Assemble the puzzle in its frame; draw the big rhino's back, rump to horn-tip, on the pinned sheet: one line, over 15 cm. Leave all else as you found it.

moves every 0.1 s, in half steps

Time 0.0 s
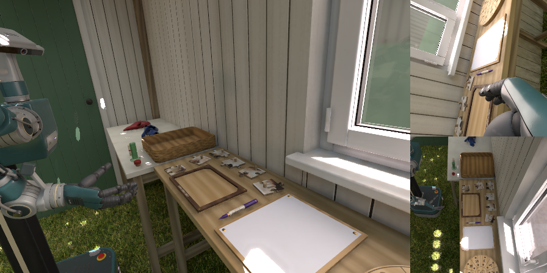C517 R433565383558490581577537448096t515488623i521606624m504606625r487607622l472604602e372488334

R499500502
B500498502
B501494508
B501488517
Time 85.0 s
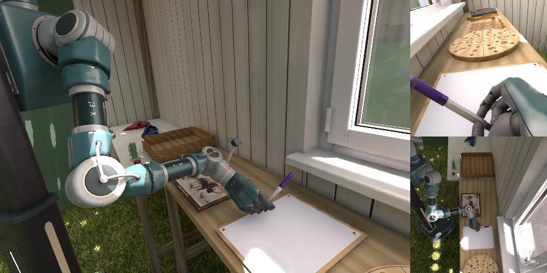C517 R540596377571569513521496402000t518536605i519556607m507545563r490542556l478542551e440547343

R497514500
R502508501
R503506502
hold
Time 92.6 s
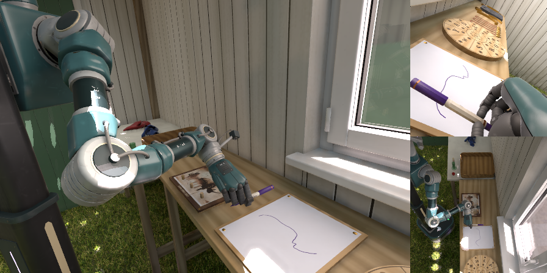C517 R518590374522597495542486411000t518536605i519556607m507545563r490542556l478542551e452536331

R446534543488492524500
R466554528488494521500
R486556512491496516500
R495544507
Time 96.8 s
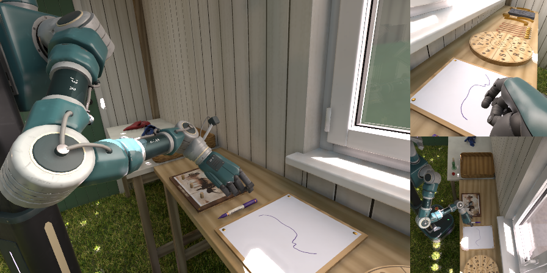C517 R520581379542587526557497418027t517518606i517577607m507543574r491540566l479539560e441526319

done
